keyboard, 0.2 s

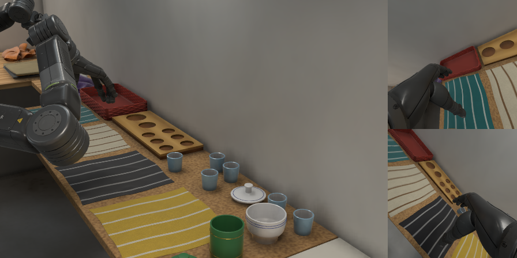R -277 395 1239, 0 100 0, 66 0 75, 96, tips 15 -12 123, 21 106 124, 4 106 125, -13 107 122, -28 104 102. L -460 391 1657, 0 100 0, -66 0 -75, 96, tips 15 12 123, 21 -106 124, 4 -106 125, -13 -107 122, -28 -104 102. Base. Camera 602, 0 35 94, 100 0 0

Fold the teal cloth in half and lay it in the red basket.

B 2 8 -0.6
